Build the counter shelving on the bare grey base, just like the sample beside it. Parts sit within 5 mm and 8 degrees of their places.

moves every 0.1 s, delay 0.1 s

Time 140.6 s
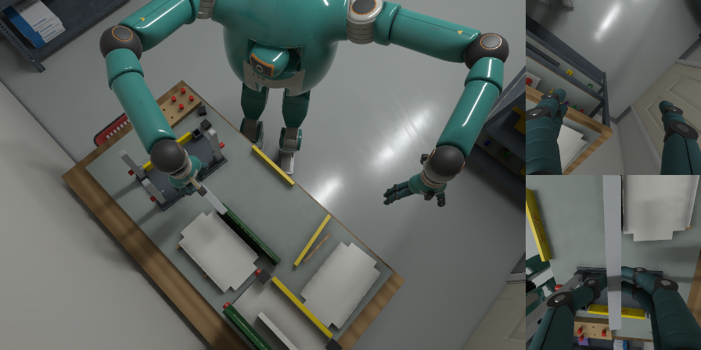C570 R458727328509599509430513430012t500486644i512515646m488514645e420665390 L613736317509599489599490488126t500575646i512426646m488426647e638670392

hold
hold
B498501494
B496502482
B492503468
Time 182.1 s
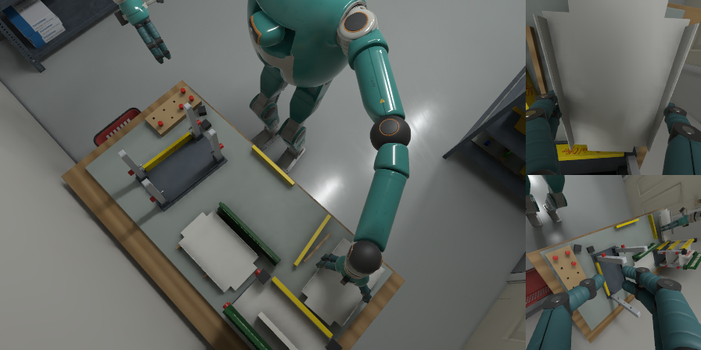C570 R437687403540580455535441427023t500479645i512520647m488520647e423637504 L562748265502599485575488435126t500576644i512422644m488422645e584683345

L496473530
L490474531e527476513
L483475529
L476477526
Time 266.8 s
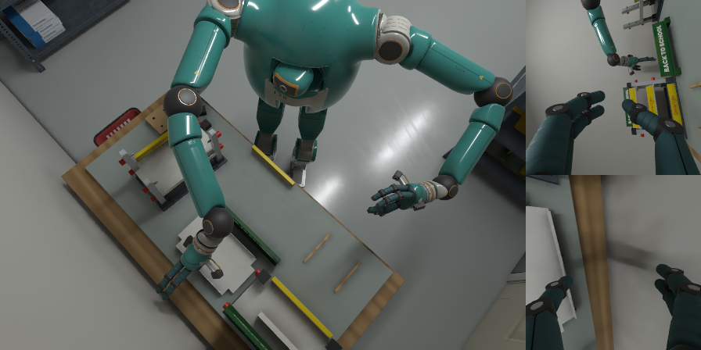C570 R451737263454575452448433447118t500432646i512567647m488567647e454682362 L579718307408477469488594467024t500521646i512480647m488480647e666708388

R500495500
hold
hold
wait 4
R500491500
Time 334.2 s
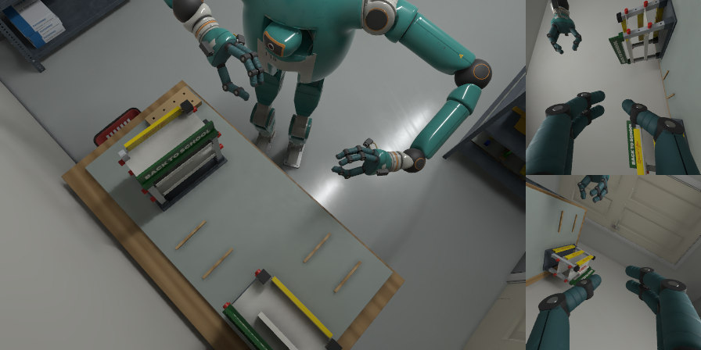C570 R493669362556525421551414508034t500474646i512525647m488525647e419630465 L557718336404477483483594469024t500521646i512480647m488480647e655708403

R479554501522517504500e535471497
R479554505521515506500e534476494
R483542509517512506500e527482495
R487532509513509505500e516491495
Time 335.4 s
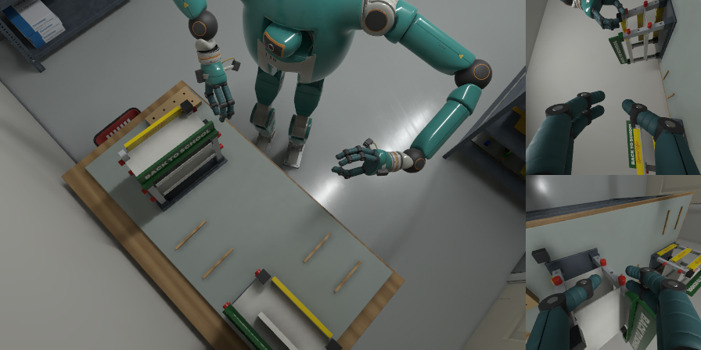C570 R471720379508585447557453433034t500474646i512525647m488525647e433623456 L557718336404477483483594469024t500521646i512480647m488480647e655708403

R477541537523504513500e478527480
R476539536524502514500e478531477
R477538529522498515500e483533472
R483534506514492512500e489532469
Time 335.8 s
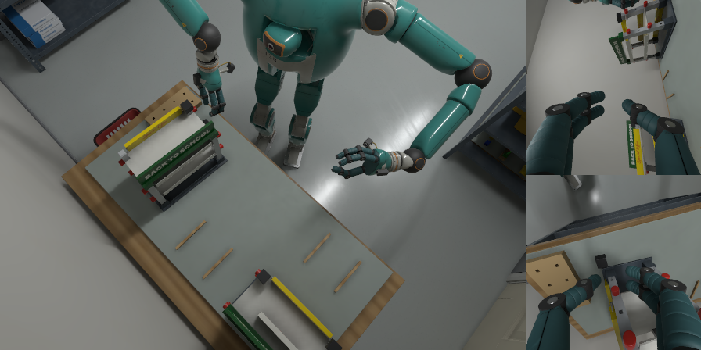C570 R461737394488597479561490421034t500474646i512525647m488525647e423636447 L557718336404477483483594469024t500521646i512480647m488480647e655708403

R489531488507488509500e493531471 Le500500499
R494524487502491505500e497523479
R498517494e500510489
R500512499
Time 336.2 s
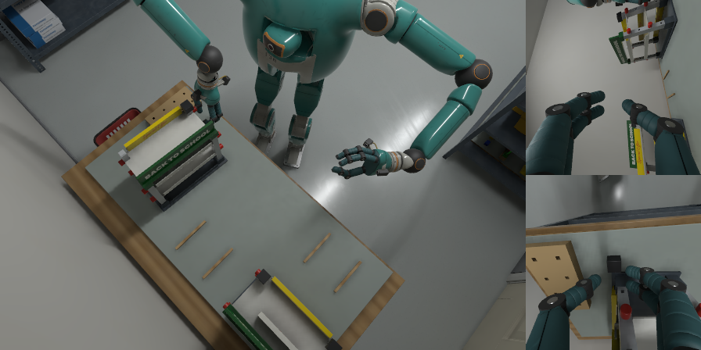C570 R458748391482597483570501429034t500474646i512525647m488525647e422645437 L557718336404477483483594469024t500521646i512480647m488480647e655708403

hold
hold
hold
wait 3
R499504500
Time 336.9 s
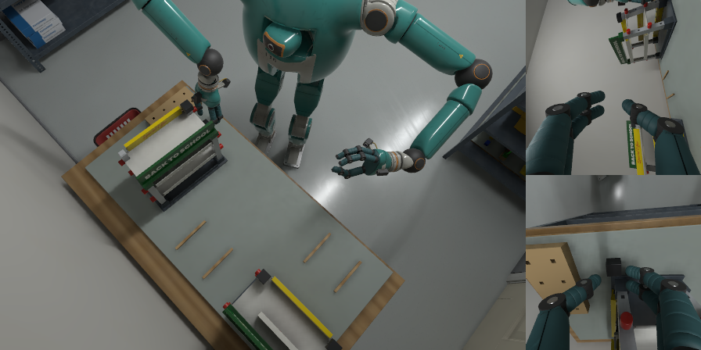C570 R458749391483597483570500429034t500474646i512525647m488525647e422646437 L557718336404477483483594469024t500521646i512480647m488480647e655708403

R498509499
R498513498500501499500
R498514497e496513494
R498514498e494515495
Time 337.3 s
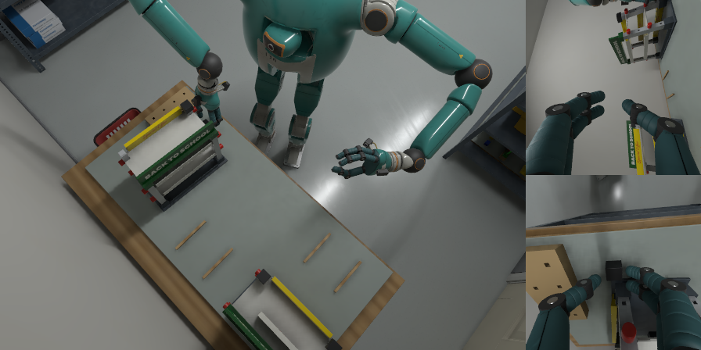C570 R457754390483597483570500428034t500474646i512525647m488525647e421650434 L557718336404477483483594469024t500521646i512480647m488480647e655708403

R499512499e494514496
R500509499
R500507500
R500503500
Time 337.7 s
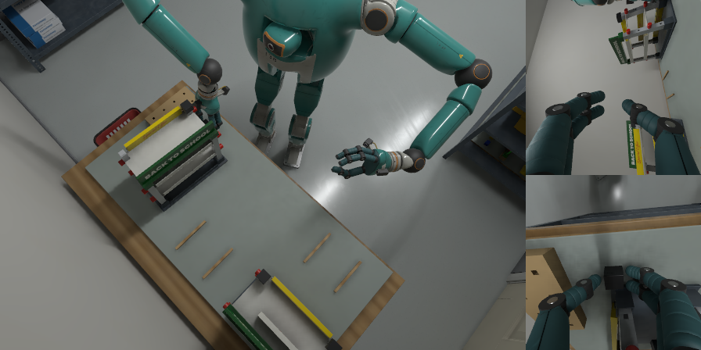C570 R457758389483597483570500428034t500474646i512525647m488525647e420654433 L557718336404477483483594469024t500521646i512480647m488480647e655708403

hold
hold
Rt500506499i500495500m500494499
hold
Rt500505500m500494500
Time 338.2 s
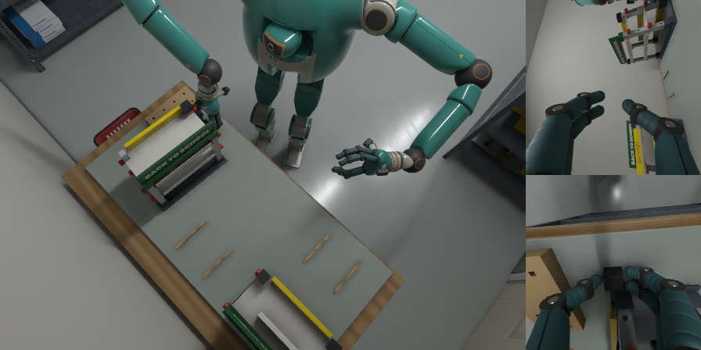C570 R457758389484597483570499428027t500478645i512524647m488521647e420654433 L557718336404477483483594469024t500521646i512480647m488480647e655708403

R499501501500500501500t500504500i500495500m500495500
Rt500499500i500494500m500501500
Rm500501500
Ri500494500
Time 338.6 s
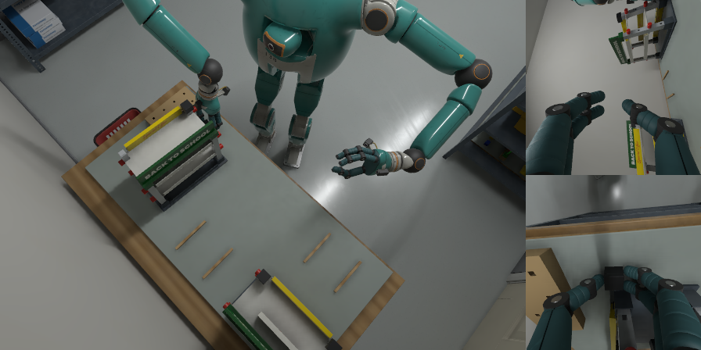C570 R457758389483597482570499428026t500479645i512522647m488521647e420654433 L557718336404477483483594469024t500521646i512480647m488480647e655708403

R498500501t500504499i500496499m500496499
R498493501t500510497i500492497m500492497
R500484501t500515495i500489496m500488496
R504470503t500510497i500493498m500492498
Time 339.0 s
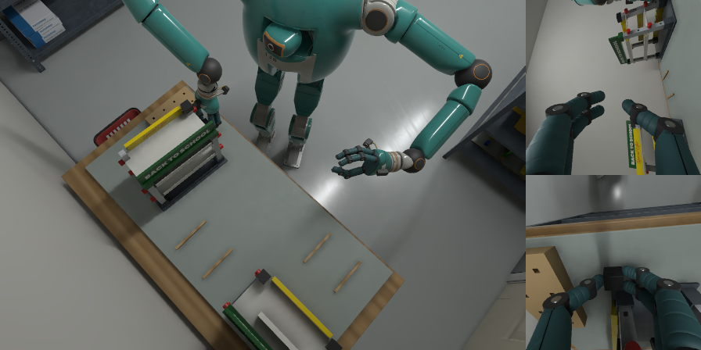C570 R456755389483597483570499428021t500481645i512519647m488519646e419652435 L557718336404477483483594469024t500521646i512480647m488480647e655708403

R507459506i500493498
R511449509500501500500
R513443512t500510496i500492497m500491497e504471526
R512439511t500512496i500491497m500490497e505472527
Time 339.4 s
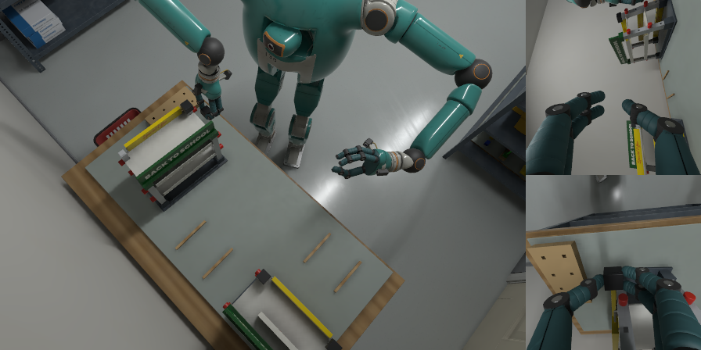C570 R461734393483597482569499428021t500481645i512519647m488519647e420641445 L557718336404477483483594469024t500521646i512480647m488480647e655708403

R509439508501501500500t500513495i500490496m500489496e503478527
R498442496t500514494e500485523
R485447484501501500500e498493516
R476447475t500514495i500490497m500489496e499495512
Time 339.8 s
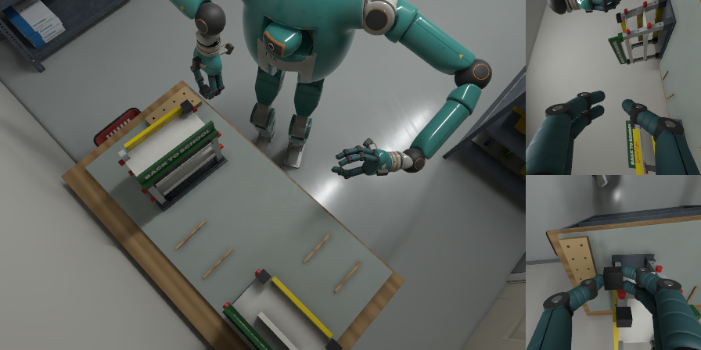C570 R460709392483597483568500427021t500481645i512519646m488519646e420635455 L557719336404477483483594470024t500521646i512480647m488480647e655708403

R472452470500501500500e502495505
R468458467t500512496i500491498m500490497
R467459465500501501500t500514495i500490497m500489496
R464465463
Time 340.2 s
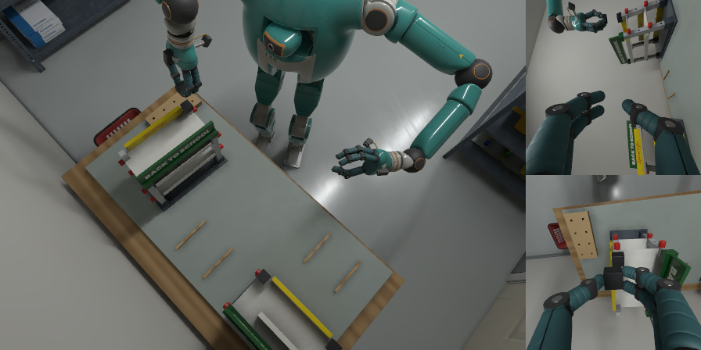C570 R447689379483597484568499426021t500481645i512519646m488519646e421634454 L557718336404477483483594469024t500521646i512480647m488480647e655708403

R462468460500501501500
R460472459e515502474
R459478459e517505470
R460494460e515511467
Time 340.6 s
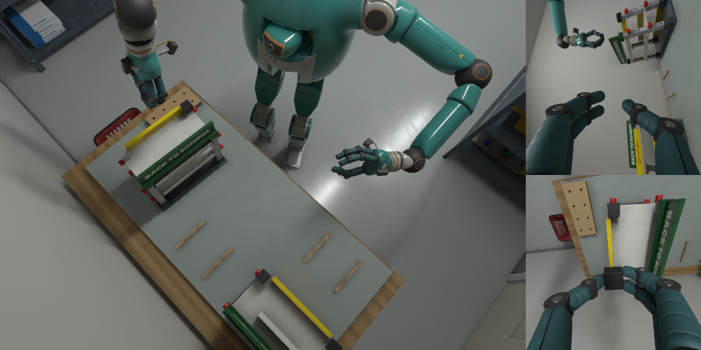C570 R430676362483597485567500426021t500481645i512519646m488519646e427635443 L557718336404477483483594469024t500521646i512480647m488480647e655708403

R462513461
R466532467
R472545473
R478547480
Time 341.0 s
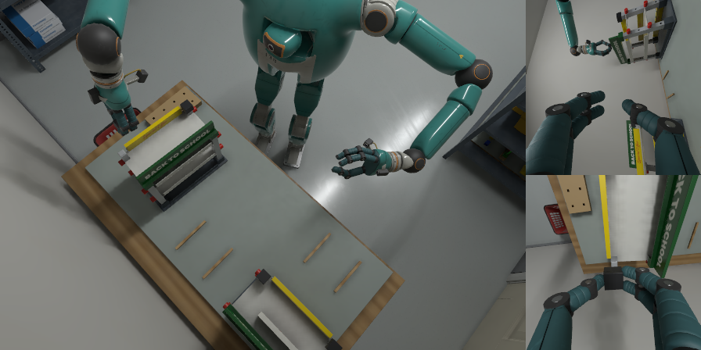C570 R416688348483597485567500426021t500481645i512519646m488519646e429646430 L557718336404477483483594469024t500521646i512480647m488480647e655708403

R483542484t500512496i500492498m500490497
R488532489t500510496i500493498m500491497e498515492
R493522493i500494498m500492498
R497510497
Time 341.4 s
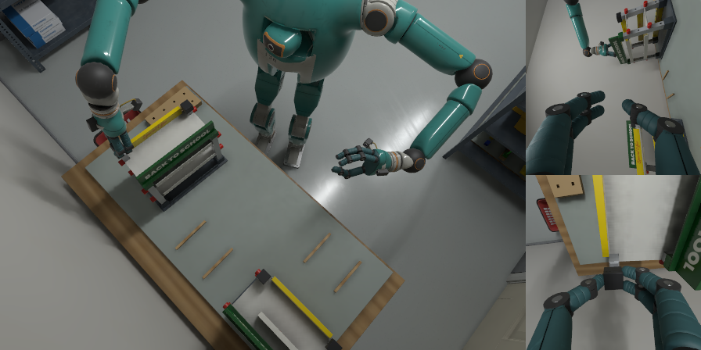C570 R410702342483597484567500426021t500481645i512519647m488519646e427653426 L557718336404477483483594469024t500521646i512480647m488480647e655708403

R499506499t500510497
hold
hold
hold
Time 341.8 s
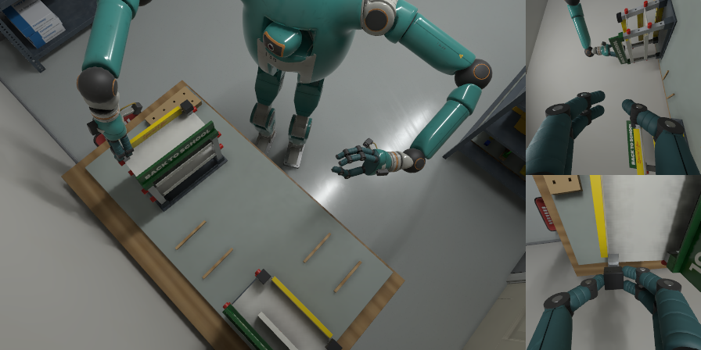C570 R410703342483597484567500426021t500481645i512520647m488519647e427654425 L557718336404477483483594469024t500521646i512480647m488480647e655708403

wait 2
R500501501499500500500
R501502501498500500500
R501503502497499500500
R502504502497499500500
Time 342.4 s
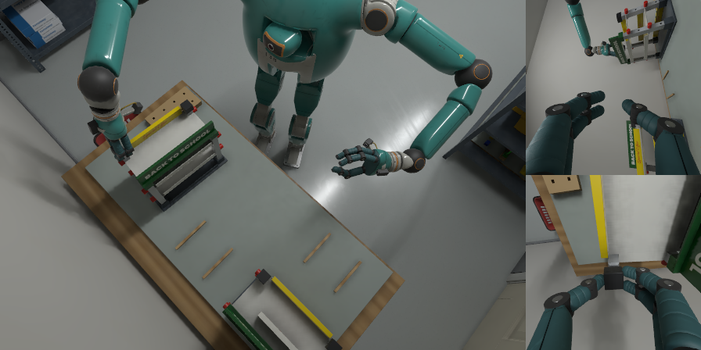C570 R410704342482597482567498426021t500481645i512520647m488519647e425653428 L557718336404477483483594469024t500521646i512480647m488480647e655708403

R502504501498499499500
R501505500
R500506500
R500506500
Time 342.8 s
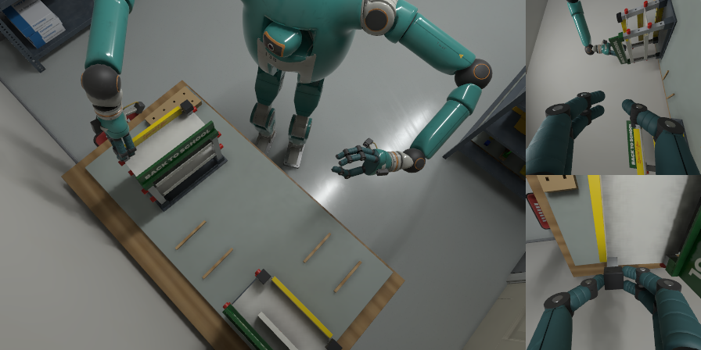C570 R411706343483596480568496427021t500481645i512520647m488519647e423653429 L557718336404477483483594469024t500521646i512480647m488480647e655708403

R500505500
R500505500
R500506500
R500506500
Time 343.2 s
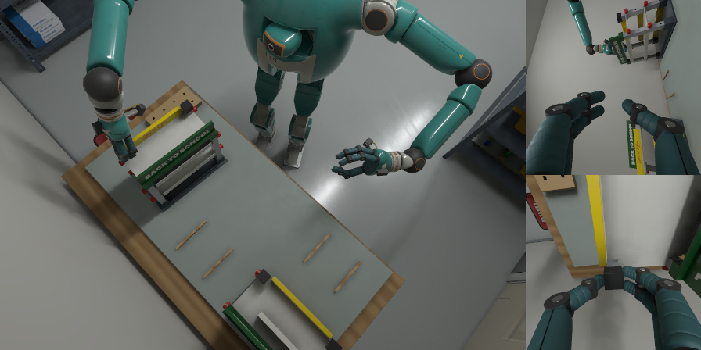C570 R411708343483596479568496427021t500481645i512520647m488519647e423654429 L557718336404477483483594469024t500521646i512480647m488480647e655708403

R500505500
hold
hold
R500500500
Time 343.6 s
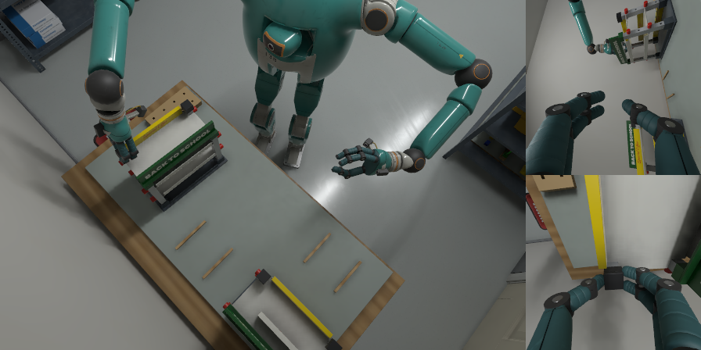C570 R411710343483596480568496427021t500481645i512519646m488519647e423654429 L557718336404477483483594469024t500521646i512480647m488480647e655708403

hold
hold
Rt500505498i500497499m500495498
Rt500500499i500499500m500499500
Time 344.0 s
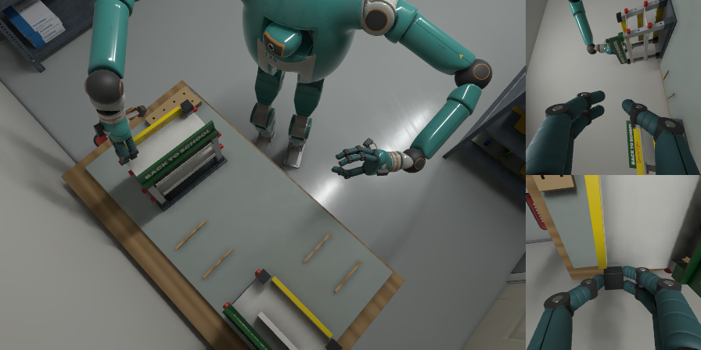C570 R411710343484596480568496427022t500480645i512520646m488519647e423654429 L557718336404477483483594469024t500521646i512480647m488480647e655708403

Rt500498500i500501500m500502500
Rt500498500i500503500m500503500
Rt500497500i500504500m500504500
R500499500t500492500i500508500m500508500
R500496500t500485500i500515500m500515500
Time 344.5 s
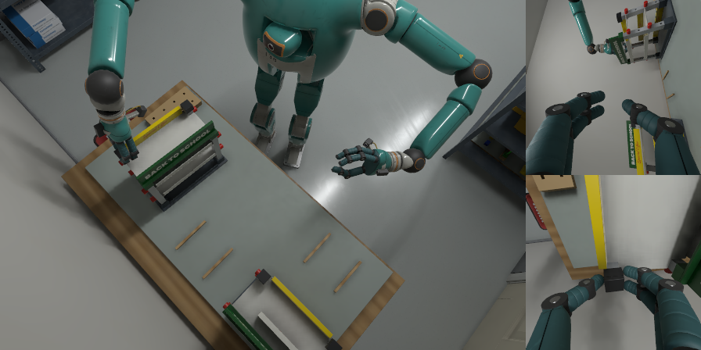C570 R411710343483596480568496427029t500477645i512523647m488523647e423654429 L557718336404477483483594469024t500521646i512480647m488480647e655708403

R501491501t500478500i500522500m500521500
R501484501t500475501i500525500m500524500
R500477504t500482500i500517499
R495473515i500509499m500510499e498483515
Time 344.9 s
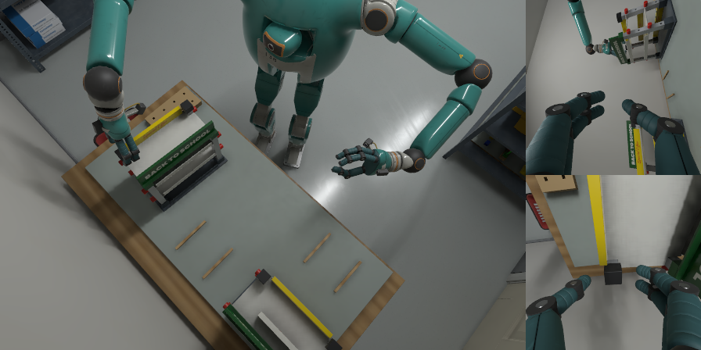C570 R411705343484596479568496427079t500452646i512548647m488547647e423652430 L557718336404477483483594469024t500521646i512480647m488480647e655708403

R487472529e488481529
R479478542i500501500e478484542
R474487550500500500500e472491548
R475497548
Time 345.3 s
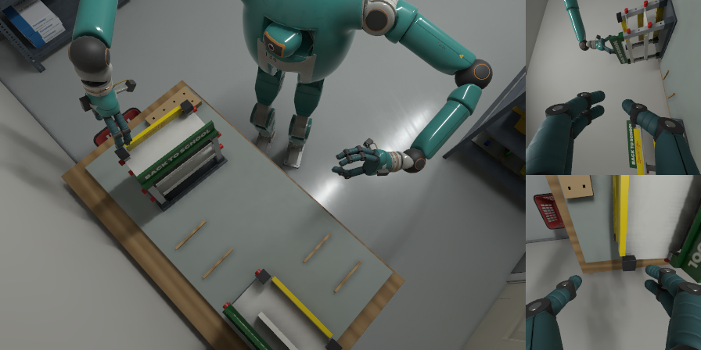C570 R405694357483596479568496427090t500446645i512553646m488553647e415646446 L557718336404477483483594469024t500521646i512480647m488480647e655708403

R478498541
R484503530
R489503520
R495502510
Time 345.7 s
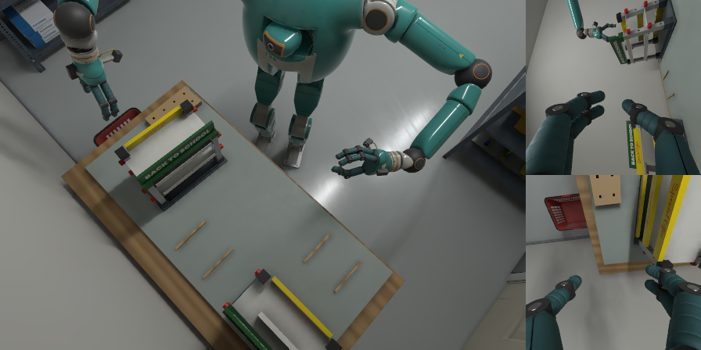C570 R396694373483596479568496427090t500446645i512553646m488553647e408647461 L557718336404477483483594469024t500521646i512480647m488480647e655708403

hold
hold
R500500499
hold
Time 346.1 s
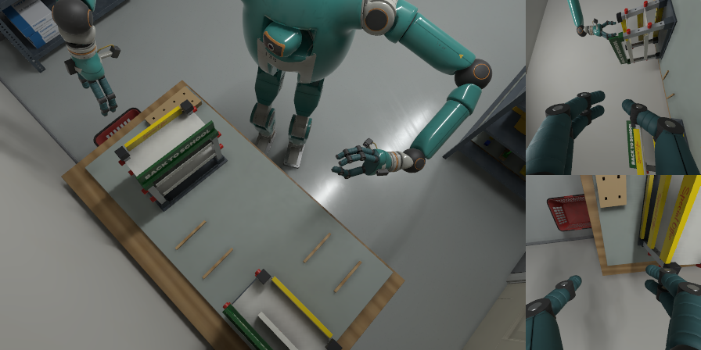C570 R395695375483596479568496427090t500446645i512553646m488553647e408647461 L557718336404477483483594469024t500521646i512480647m488480647e655708403

hold
hold
hold
hold
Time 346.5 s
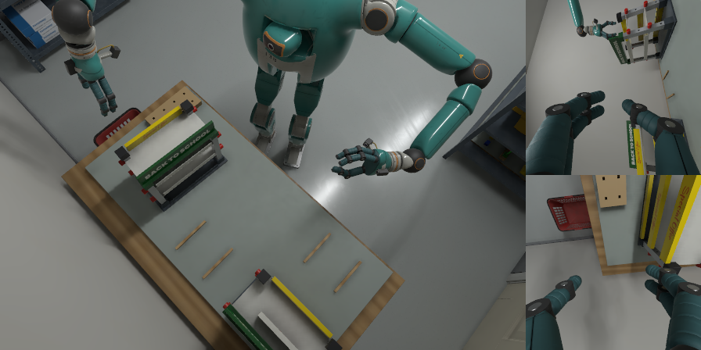C570 R395695375483596479568496427090t500446645i512553646m488553647e408647461 L557718336404477483483594469024t500521646i512480647m488480647e655708403

hold
hold
hold
hold
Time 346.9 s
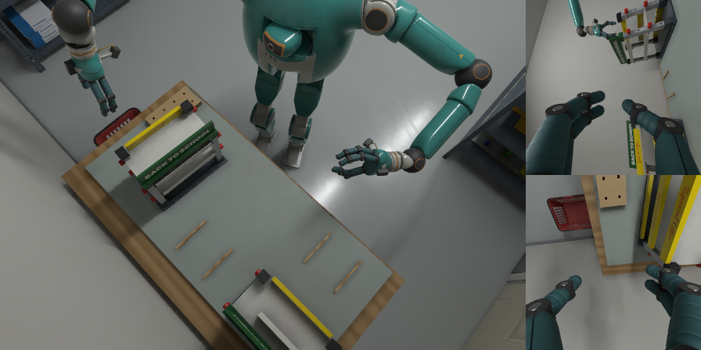C570 R395695375483596479568496427090t500446645i512553646m488553647e408647461 L557718336404477483483594469024t500521646i512480647m488480647e655708403

done
